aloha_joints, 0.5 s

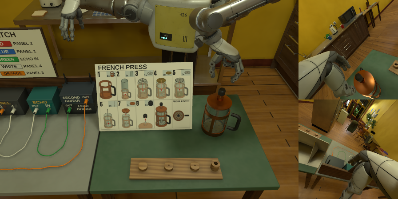R joints -9 89 50 123 -86 94 -150, 382 -412 325, 0 0 -100, 100 0 0, 104, tips 9 -10 133, 25 112 135, 7 113 135, -11 113 131. L joints 126 65 -113 111 -77 103 -32, 486 267 280, 1 0 -100, 1 -100 0, 57, tips 13 -14 134, 26 -88 135, 7 -88 135, -11 -44 71. Torso joints 667. Base. Camera 1242 217 803, -71 -23 -67, -30 95 -2
[2.197, 1.138, -1.970, 1.944, -1.350, 1.799, -0.562, 0.55, 0.013, -0.014, 0.134, 0.026, -0.088, 0.135, 0.007, -0.088, 0.135, -0.011, -0.044, 0.071, -0.150, 1.551, 0.879, 2.145, -1.508, 1.638, -2.612, 1.00, 0.009, -0.010, 0.133, 0.025, 0.112, 0.135, 0.007, 0.113, 0.135, -0.011, 0.113, 0.131, 0.667, 0.000, 0.000, 0.000]

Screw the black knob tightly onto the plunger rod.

[2.365, 1.120, -2.023, 2.017, -1.208, 1.809, -0.515, 0.58, 0.012, -0.013, 0.133, 0.026, -0.089, 0.135, 0.007, -0.089, 0.135, -0.011, -0.044, 0.071, -0.149, 1.554, 0.878, 2.143, -1.506, 1.637, -2.612, 1.00, 0.009, -0.010, 0.133, 0.025, 0.112, 0.135, 0.007, 0.113, 0.135, -0.011, 0.113, 0.131, 0.666, 0.000, 0.000, 0.000]
